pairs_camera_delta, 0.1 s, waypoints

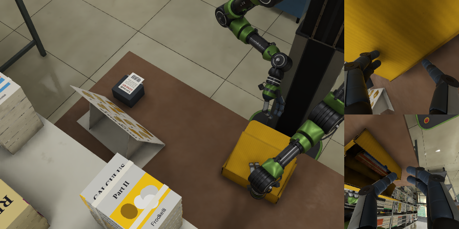R 449 0 1809, 20 86 47, 83 -41 39, 20, tips 0 -19 145, 12 19 147, -12 18 146. L 345 265 1725, 6 -19 98, 7 98 18, 90, tips 0 54 146, 12 -54 146, -12 -53 146. Base. Camera 1730, -3 -52 -85

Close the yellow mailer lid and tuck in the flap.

R: position x=+43 y=+32 z=-31 rotation rx=+13.7 ry=-19.8 rz=-13.0 grip=-1 thumb thumb_x=+0 thumb_y=+0 thumb_z=+0 index index_x=+0 index_y=+0 index_z=+0 middle middle_x=+0 middle_y=-1 middle_z=+0 | L: position x=+0 y=+0 z=+0 rotation rx=+0.4 ry=-0.4 rz=+0.0 grip=-1 thumb thumb_x=+0 thumb_y=+0 thumb_z=+0 index index_x=+0 index_y=+2 index_z=+0 middle middle_x=+0 middle_y=+0 middle_z=+0 | base forward=+0 left=+0 turn_left=+0.0
